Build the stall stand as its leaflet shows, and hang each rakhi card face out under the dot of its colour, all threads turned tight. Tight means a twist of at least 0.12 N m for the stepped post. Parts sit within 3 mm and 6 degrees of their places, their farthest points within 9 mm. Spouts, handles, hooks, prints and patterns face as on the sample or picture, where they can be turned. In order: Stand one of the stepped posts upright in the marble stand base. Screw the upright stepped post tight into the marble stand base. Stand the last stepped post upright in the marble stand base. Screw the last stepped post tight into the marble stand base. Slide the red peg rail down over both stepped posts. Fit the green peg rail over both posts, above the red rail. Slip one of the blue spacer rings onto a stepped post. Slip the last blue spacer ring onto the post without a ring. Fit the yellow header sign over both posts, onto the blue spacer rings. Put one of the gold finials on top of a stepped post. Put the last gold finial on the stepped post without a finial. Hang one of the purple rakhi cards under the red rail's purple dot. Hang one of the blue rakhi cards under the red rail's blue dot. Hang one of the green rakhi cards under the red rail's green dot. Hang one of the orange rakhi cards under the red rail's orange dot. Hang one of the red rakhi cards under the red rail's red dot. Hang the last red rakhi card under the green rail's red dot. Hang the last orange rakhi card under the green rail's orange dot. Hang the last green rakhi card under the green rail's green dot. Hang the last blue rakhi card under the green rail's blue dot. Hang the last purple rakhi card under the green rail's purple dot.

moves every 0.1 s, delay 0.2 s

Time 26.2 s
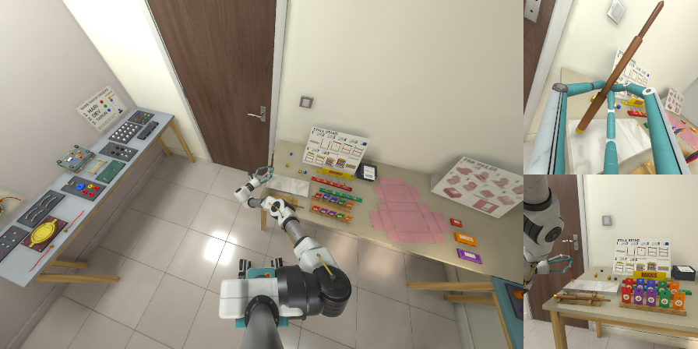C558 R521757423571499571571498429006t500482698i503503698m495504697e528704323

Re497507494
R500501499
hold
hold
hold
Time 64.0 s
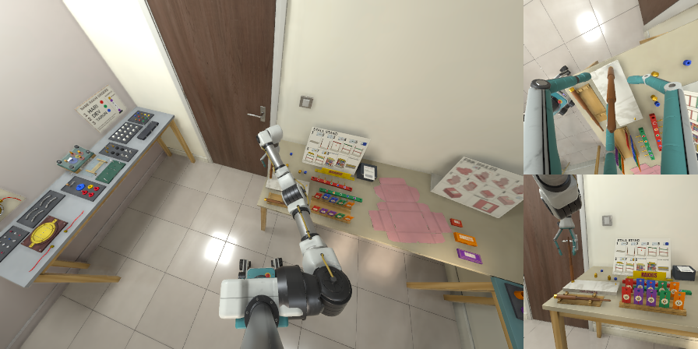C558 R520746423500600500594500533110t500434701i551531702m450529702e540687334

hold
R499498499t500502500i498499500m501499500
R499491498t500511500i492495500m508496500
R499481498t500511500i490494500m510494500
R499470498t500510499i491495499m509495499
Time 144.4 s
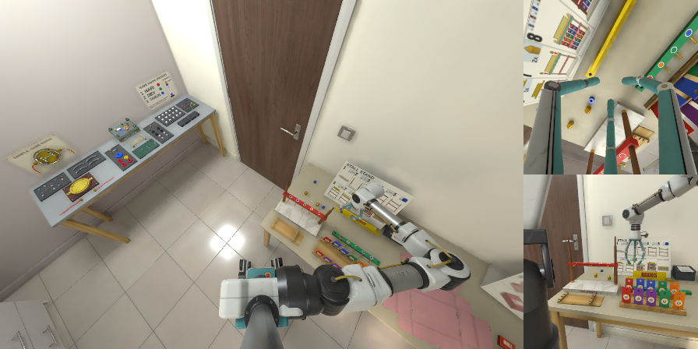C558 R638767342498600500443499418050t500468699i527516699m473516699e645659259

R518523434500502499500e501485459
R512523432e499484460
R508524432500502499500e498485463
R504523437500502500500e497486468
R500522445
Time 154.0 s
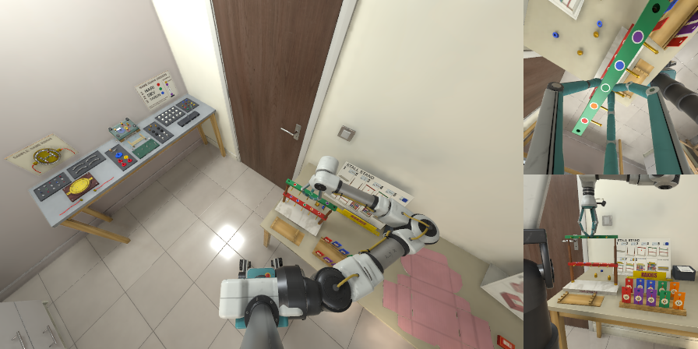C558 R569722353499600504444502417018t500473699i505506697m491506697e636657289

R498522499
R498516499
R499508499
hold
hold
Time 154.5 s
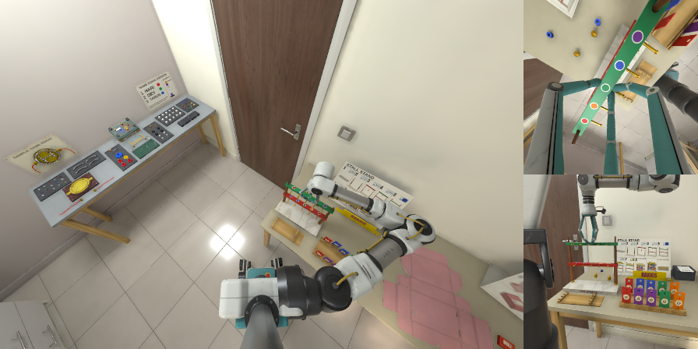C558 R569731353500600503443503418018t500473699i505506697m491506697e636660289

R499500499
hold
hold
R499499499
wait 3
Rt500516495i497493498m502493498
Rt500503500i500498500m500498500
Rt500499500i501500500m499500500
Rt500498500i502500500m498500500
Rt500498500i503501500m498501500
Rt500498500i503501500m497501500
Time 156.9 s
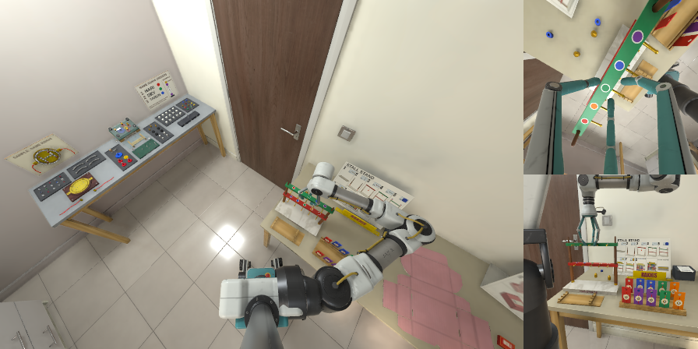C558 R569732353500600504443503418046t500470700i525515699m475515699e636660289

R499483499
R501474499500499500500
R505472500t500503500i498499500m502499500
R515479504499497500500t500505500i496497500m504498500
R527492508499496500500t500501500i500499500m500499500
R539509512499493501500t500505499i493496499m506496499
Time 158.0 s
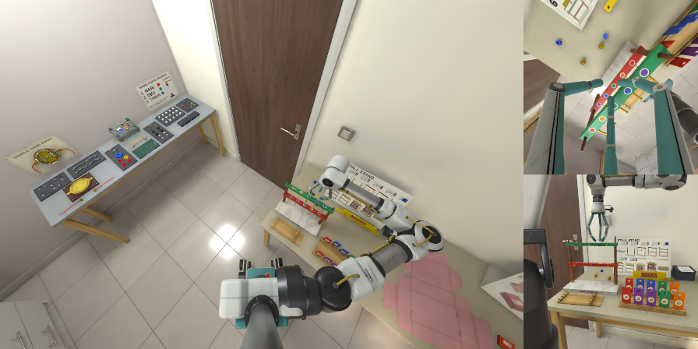C558 R585729358498600502452500412033t500477699i519511699m480511699e639659282

R539553510499489500500i502501500
R535555509499490500500e498509503
R531558508499490500500
R526559507499489500500
R521562505499489500500
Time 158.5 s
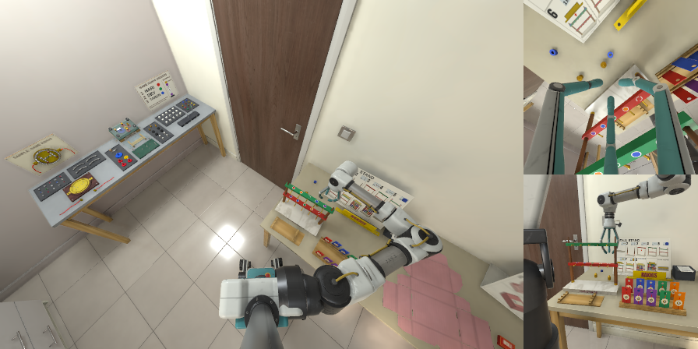C558 R604753364496600498468497405036t500476699i521512699m479512700e639664281

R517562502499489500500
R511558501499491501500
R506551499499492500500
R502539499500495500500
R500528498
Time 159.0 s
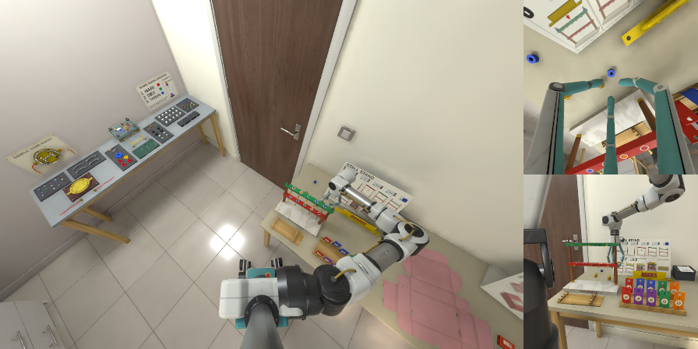C558 R612776365495600495481494402036t500476699i521512699m479512700e636671285

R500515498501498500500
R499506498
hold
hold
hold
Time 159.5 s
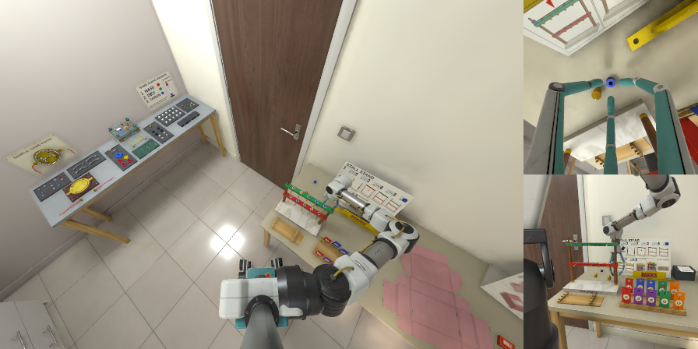C558 R612788365495600494486494401036t500476699i521512699m479512700e634675288

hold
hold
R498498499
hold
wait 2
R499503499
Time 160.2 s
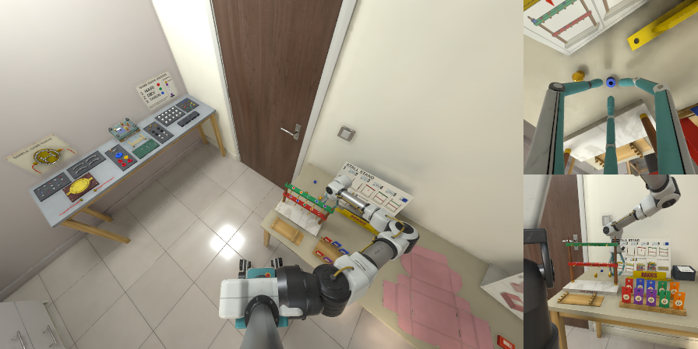C558 R612788365495600495487494401036t500476699i521512699m479512700e634675287

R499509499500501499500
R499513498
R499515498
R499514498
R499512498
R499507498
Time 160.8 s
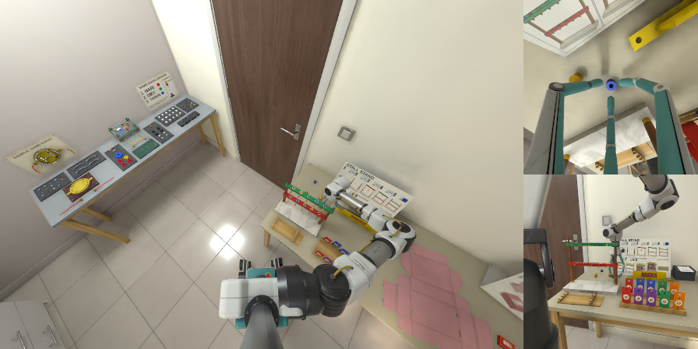C558 R612793365496600494486494401036t500476699i521512699m479512700e633677288

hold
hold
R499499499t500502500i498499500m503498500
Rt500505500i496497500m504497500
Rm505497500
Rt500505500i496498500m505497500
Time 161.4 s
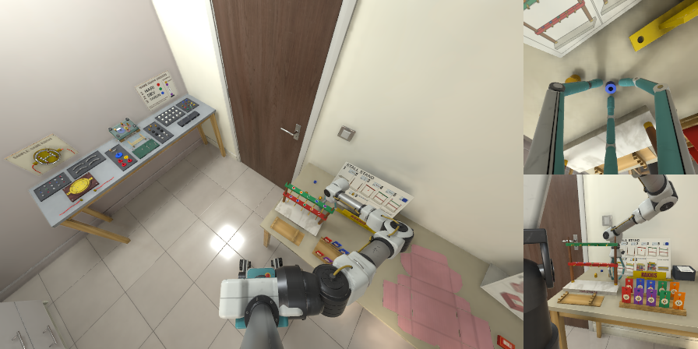C558 R612796365496600495486494401034t500477699i521512699m480511700e632679289

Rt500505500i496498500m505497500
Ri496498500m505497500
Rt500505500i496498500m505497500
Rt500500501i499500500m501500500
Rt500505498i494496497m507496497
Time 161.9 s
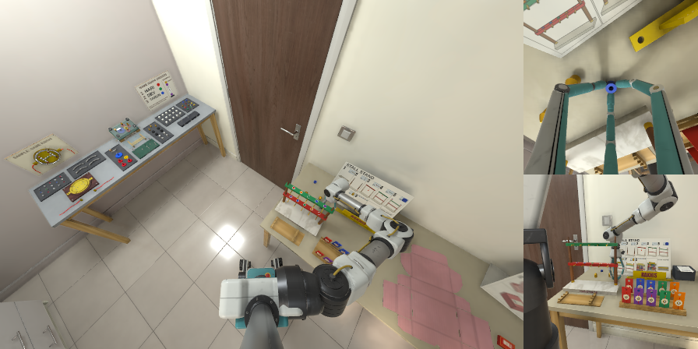C558 R612796365496600495486494401020t500484699i515509700m487507700e632679289

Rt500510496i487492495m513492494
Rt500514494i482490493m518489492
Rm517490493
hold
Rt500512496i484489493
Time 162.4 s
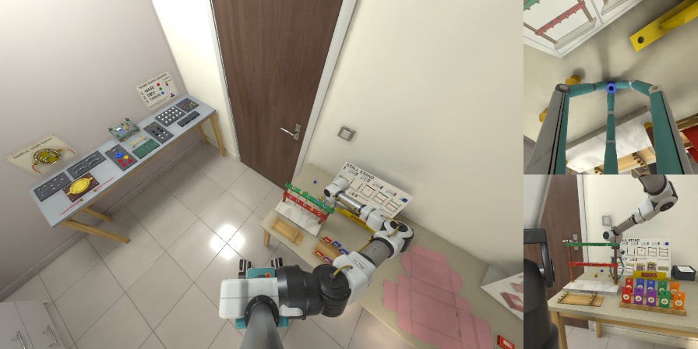C558 R612796365496600495486494401016t500486699i513508699m489507699e632679289

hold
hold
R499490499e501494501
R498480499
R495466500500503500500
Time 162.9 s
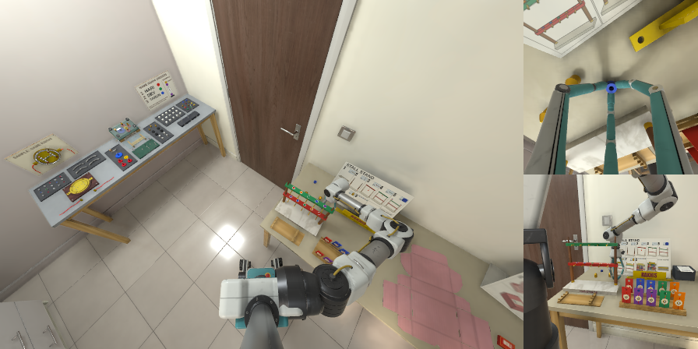C558 R612796365496600495486494401016t500486698i514508699m489507699e632679289

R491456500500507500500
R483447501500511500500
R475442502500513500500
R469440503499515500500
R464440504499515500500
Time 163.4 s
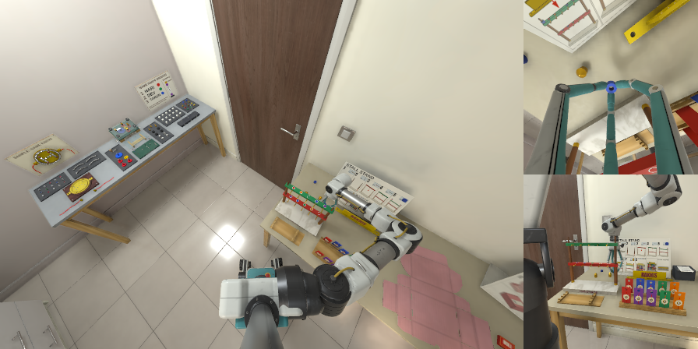C558 R609781365496600495478494403016t500486698i514508699m489507699e635673287

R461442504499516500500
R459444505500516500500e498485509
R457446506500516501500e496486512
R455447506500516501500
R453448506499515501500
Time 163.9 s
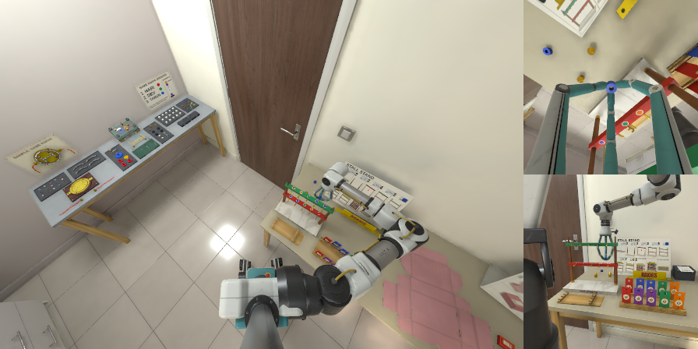C558 R594757368495600496456494410016t500486698i514508699m489507699e636667288

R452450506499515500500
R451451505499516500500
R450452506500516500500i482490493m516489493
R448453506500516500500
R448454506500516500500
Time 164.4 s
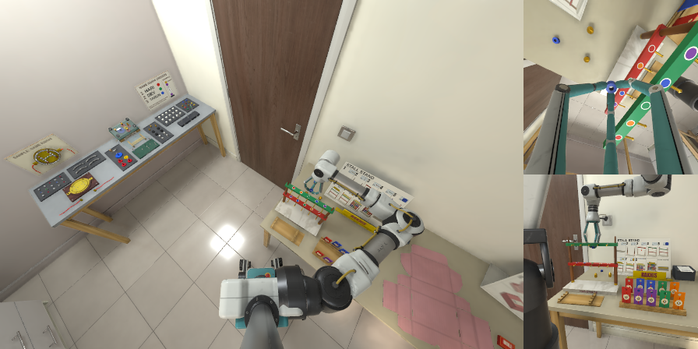C558 R575736370493600497437494422016t500486698i514508699m489507699e632663296

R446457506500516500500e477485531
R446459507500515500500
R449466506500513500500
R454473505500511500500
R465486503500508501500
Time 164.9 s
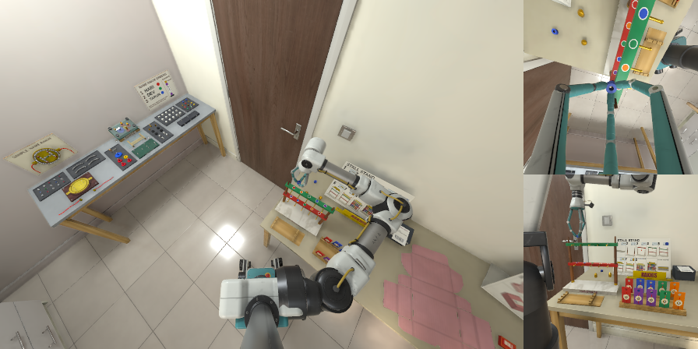C558 R553717374493600499422494438016t500486698i513508699m489506699e623656308

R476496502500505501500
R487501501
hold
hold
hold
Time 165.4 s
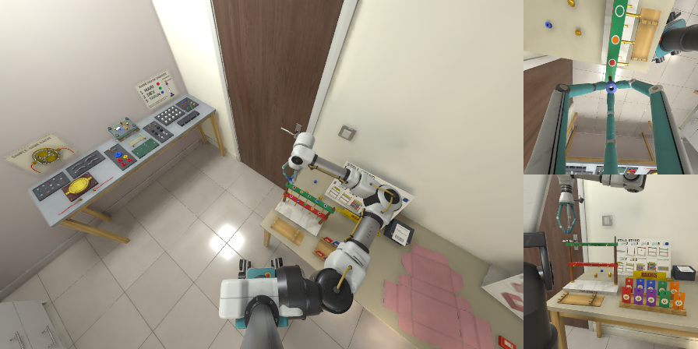C558 R542713375493600499416494446016t500486698i513508699m489506699e616654316

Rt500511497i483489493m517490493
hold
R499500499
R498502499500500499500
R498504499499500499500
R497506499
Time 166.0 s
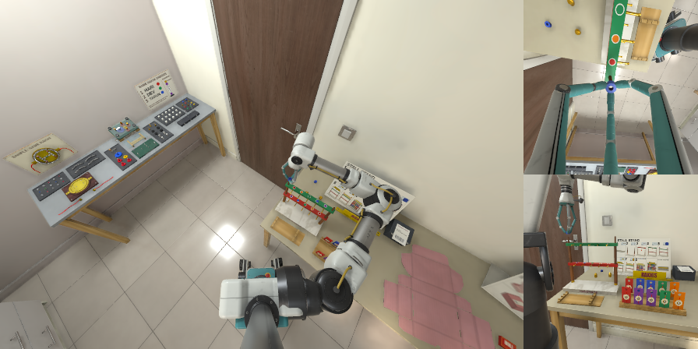C558 R542713375492600500416493446016t500485699i513508699m489506699e616654316

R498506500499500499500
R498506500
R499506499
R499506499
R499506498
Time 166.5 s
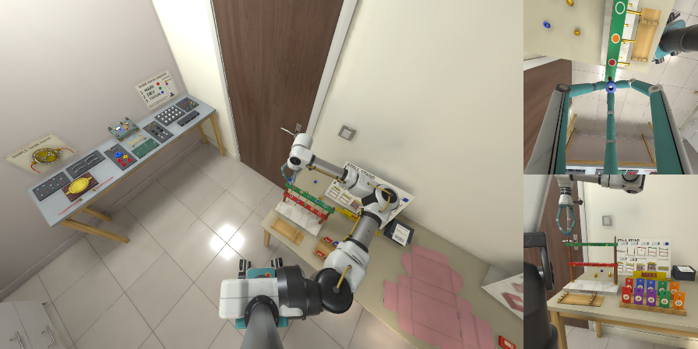C558 R542716375494600498416494446016t500485699i513508699m489506699e615655317

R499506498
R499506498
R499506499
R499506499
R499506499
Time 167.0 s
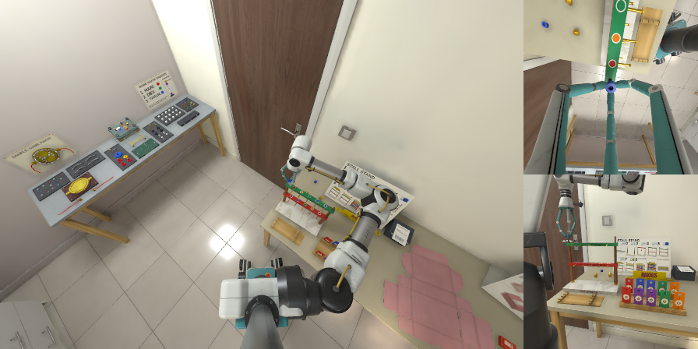C558 R542719375494600498416494446016t500485699i513508699m489506699e615657317

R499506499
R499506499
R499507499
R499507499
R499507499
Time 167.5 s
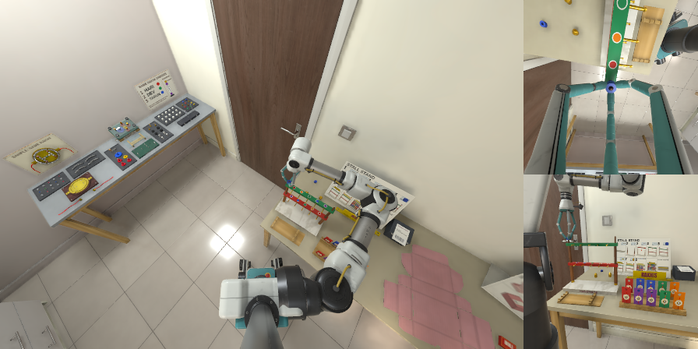C558 R542722375494600498416494446016t500485699i513508699m489506699e615658317

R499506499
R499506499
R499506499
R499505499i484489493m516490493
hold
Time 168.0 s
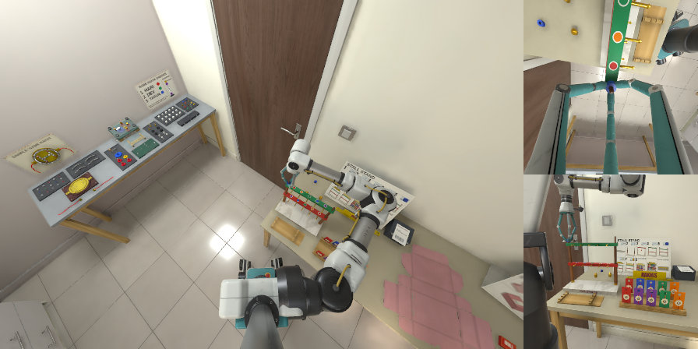C558 R542725375494600498416494446016t500485699i513508699m489506699e615660317

R499501498
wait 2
R499500499t500510497i487491495m512492495
Rt500504499i495497498m505497498
Rt500499500i501500500m499500500
Ri501501500m499501500
Rt500498500i501501500m499501500
Rt500498500i502501500m498501500
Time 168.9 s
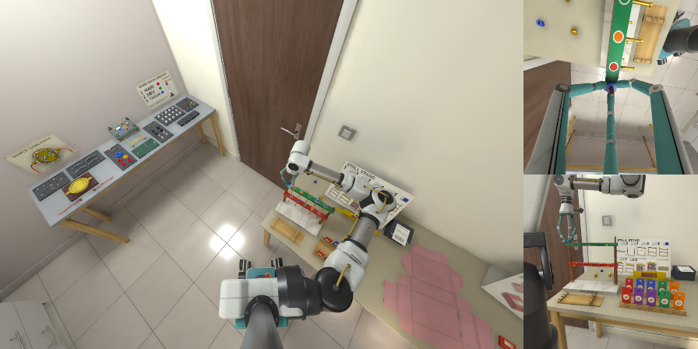C558 R542726376494600498416494446018t500485699i515508699m488507699e615660317

Rt500495500i504502500m495503500
Rt500494500i505503500m493504500
Ri503502500
hold
hold
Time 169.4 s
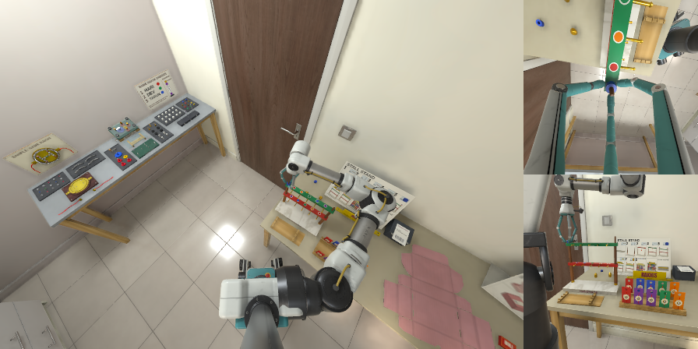C558 R542727375494600498416494446029t500479699i519511699m483510699e615660316

hold
R499490499t500498500i501501500m499500500
R499481499
R499471499
R500468499
R505475503
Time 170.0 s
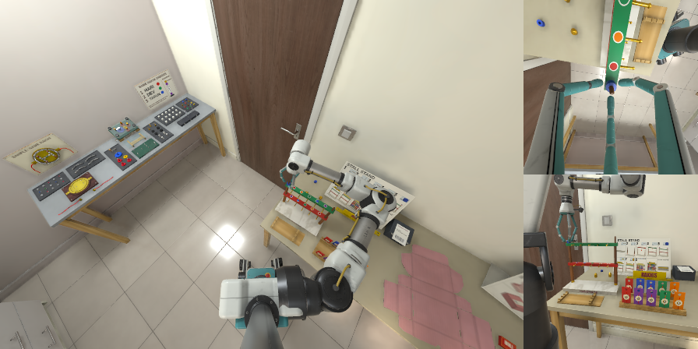C558 R542724375494600498416494446035t500476699i521512699m479512699e615659316

R513487508500499499500e504491497
R524504514500497499500
R532517520501496498500
R538528524501495498500
R542536526501494498500
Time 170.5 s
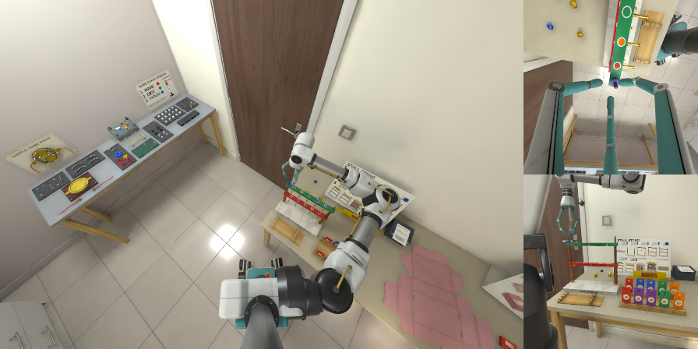C558 R546716378494600498417494445036t500475699i521512699m479512699e616654316

R544541527501494497500
R544543527502494497500
R543545526502493497500
R542545526503493498500e499515499
R541546525502493498500
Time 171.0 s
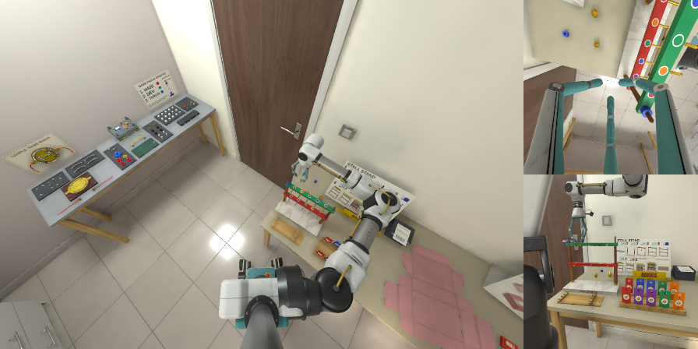C558 R563730389497600498421497438036t500475699i521512699m479512699e617660314

R541546525503494497500
R540547525503494497500
R540547525503494497500
R539548524502493497500
R539549523502493497500
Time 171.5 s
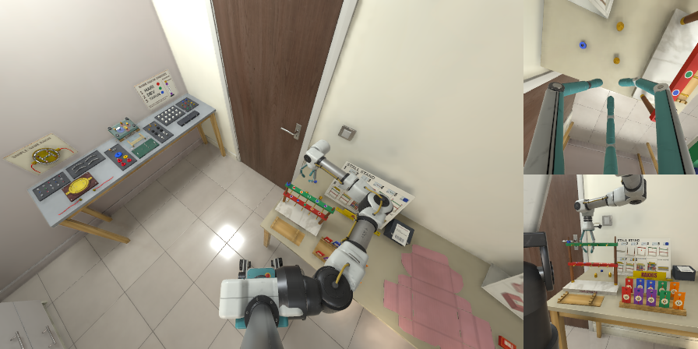C558 R581751400500600501428501431036t500475699i521512699m479512699e615668315

R538549523503493498500
R537549522503494498500
R532546520503495498500
R526542516502495498500
R518533511502497498500
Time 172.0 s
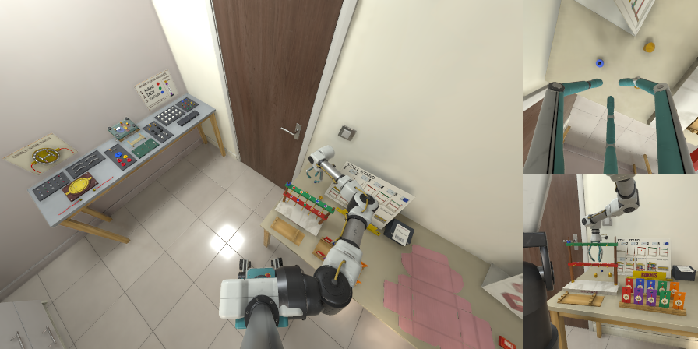C558 R597772411502600503435504424036t500475699i521512699m479512699e607677319

R511524506502498498500
R505513502
hold
hold
hold
